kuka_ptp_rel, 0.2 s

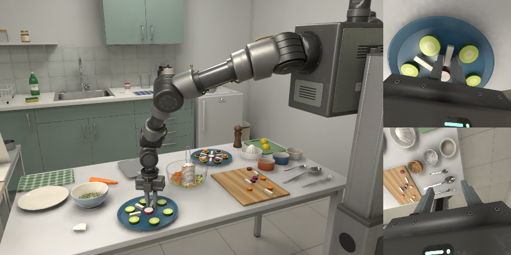R joints 111 35 -117 110 -71 11 -14, 500 -259 372, 0 0 -100, -3 -100 0, 60. L joints 60 58 -122 62 -31 9 -107, 386 612 19, 0 0 -100, -51 -86 0, 19. Torso joints 895. Base. Camera -655 866 665, 88 -37 -29, -39 -92 -1

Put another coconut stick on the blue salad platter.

R: PTP_REL {A1 -0.01, A2 0.05, A3 -0.01, A4 0.08, A5 0.02, A6 -0.05, A7 0.03}
L: PTP_REL {A1 1.40, A2 1.07, A3 -0.01, A4 2.23, A5 -1.06, A6 -1.07, A7 0.06}
